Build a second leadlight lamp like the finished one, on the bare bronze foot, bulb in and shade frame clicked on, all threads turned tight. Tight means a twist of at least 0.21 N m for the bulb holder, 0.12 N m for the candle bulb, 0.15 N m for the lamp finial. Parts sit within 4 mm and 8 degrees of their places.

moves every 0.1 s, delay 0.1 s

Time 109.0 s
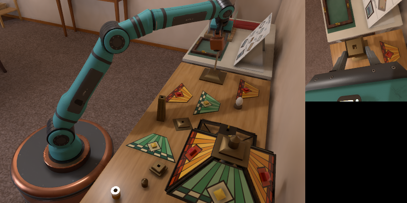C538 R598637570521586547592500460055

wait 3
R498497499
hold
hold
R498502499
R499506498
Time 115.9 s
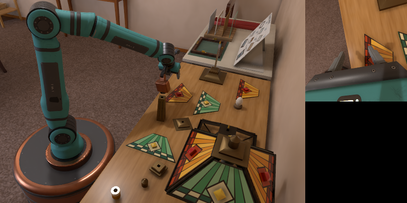C538 R530683541520586547592500460071

B492555499
B491561499
B491566500
B491568500
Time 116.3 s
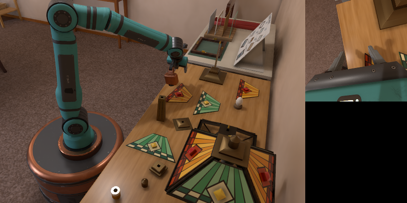C538 R543683560520586547591500460071

B491568500
B491566499
B491562499
B492555500
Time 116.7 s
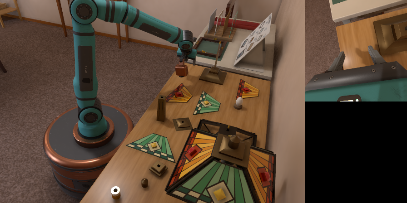C538 R559683583521586546591500459071

B494545500
B496535500
B497523500
B498512500
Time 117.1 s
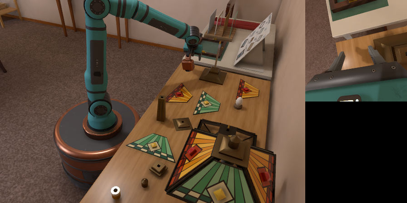C538 R569683597521586547591500459071

hold
hold
hold
hold
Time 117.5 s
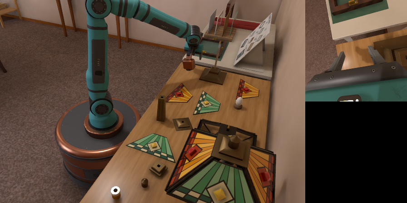C538 R570683599521586547591500459071

hold
hold
R495497491499500500487
R490494481498499500500
R482490465496499501500
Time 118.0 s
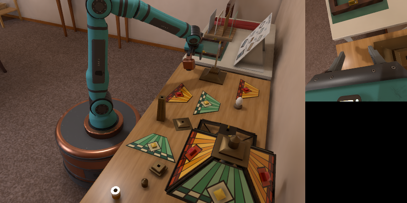C538 R570683599520586546591500459070

R475487452494498502500
R471485442493498502500
R469484438492498502500
R469484437492498502500
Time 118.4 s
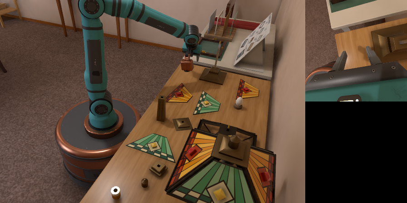C538 R564680585519589542592499461058

R469484436492498503500
R469483436492498503500
R468483435492497503500
R468484436492497503500
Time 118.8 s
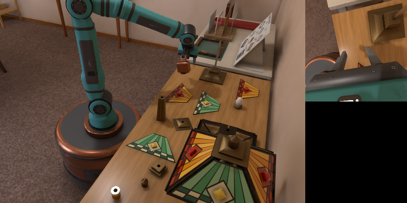C538 R555675564515592535593498463058

R468484435492497502500
R468484435491498503500
R468484435492498503500
R468484436492498503500
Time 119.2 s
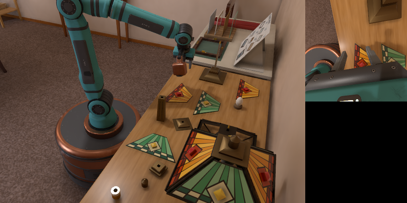C538 R545670543512595528594498467058

R469484436492498503500
R469484436493498502500
R469484436493498502500
R469484435494498502500
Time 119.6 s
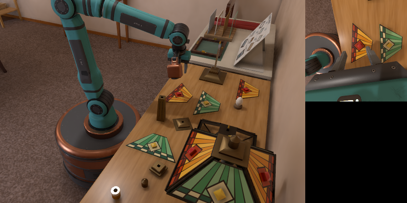C538 R536665523509597520595498469058

R469484435494498503500
R469485435494498503500
R468485435493498503500
R468487435491497503500
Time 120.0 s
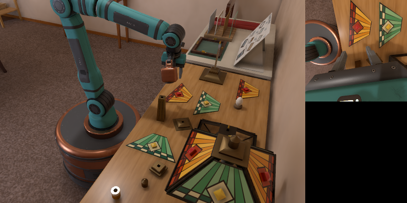C538 R526660501506599515596498471058

R468490435490497504500
R470500438490497504500
R473511445491497504500
R480522461493498503500
